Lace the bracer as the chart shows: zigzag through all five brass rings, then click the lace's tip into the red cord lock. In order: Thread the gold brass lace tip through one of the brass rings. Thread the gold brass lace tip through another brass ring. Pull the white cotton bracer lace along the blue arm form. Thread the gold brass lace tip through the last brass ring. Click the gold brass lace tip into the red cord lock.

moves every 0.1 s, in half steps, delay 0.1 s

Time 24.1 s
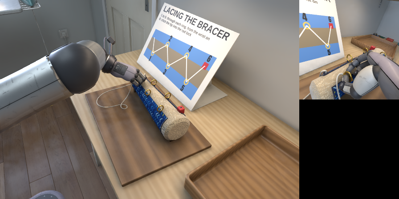C540 R493605401546580540579485440003t514527591i516548592m505537559r492535552e467550329

R498500501i500495500
Rt500504499i500500499
Rt500505498i500499498m500500498r500500498
Rm500500497
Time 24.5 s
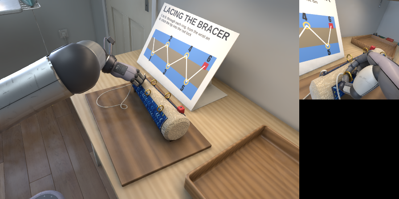C540 R493605401546580540579485440001t514527591i516544591m505537562r492534555e467550329

Rt501505498i501498499r500500497
R498500501i500498499m500500497
Rr500500498
R496500501m500500497r500501498
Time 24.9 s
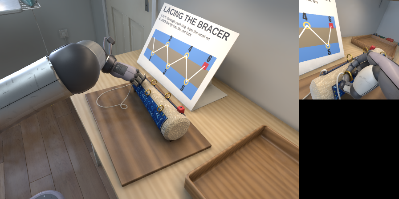C540 R493605401546580540579485440000t514528590i516545591m506537558r492534552e467550329

hold
R496500501
hold
Rt500504499r500500499
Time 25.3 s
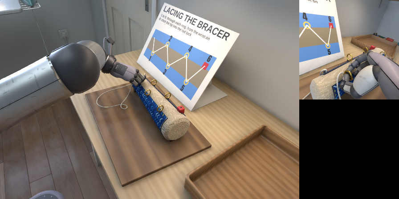C540 R493605401546580540579485440000t515529590i516545591m506537556r492535550e467550329

hold
hold
Ri501496498
Rt501502499i501497499
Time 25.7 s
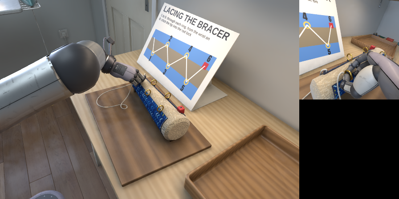C540 R493605401545580540579485440000t514530590i516545591m506537556r492535549e467550329

R494500502497500497500r500500501
R492500500496498495500i500497499
R490502501493498491500i500497498
R489502499493498491500t500501500m500500501
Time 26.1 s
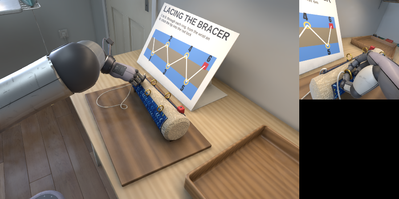C540 R492605401547579539579483441000t515530590i516546592m506537556r492535550e467550330

R489500499493500491500
R491500498493500491500
R491500498494500493500
R491500498495500495500
